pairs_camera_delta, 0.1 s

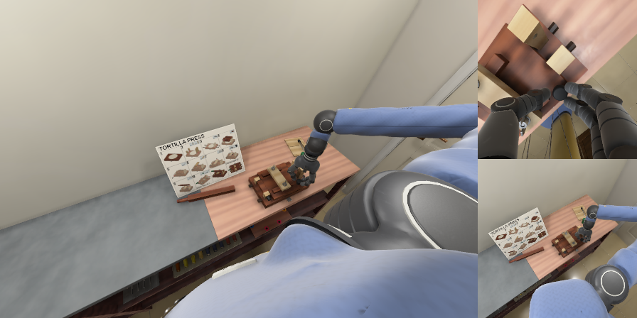R 324 110 857, 1 66 75, 90 32 -29, 24, tips 0 -24 176, 15 23 178, -15 23 179. Base. Head -30 49. Camera 1702, 0 -66 -75

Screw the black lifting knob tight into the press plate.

position x=+1 y=+2 z=-1 rotation rx=-0.2 ry=-14.8 rz=-16.9 thumb thumb_x=+0 thumb_y=+0 thumb_z=+0 index index_x=+0 index_y=+0 index_z=+0 middle middle_x=+0 middle_y=+0 middle_z=+0 | base forward=+0 left=+0 turn_left=+0.0
